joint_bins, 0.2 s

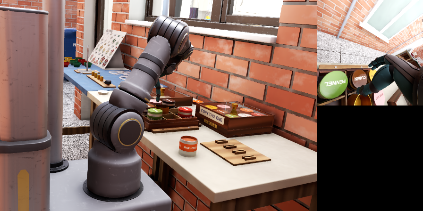R joints -13 30 39 82 20 72 -92, 316 361 895, 1 0 -100, -69 72 0, 63, tips 13 2 105, 18 77 106, 4 77 105. Torso joints 400. Base. Camera -225 -717 1175, 46 85 -25, 88 -46 9

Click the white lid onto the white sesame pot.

128 128 128 128 128 128 128 199 128 128 128 128 128 128 128 128 128 128 129 143 128
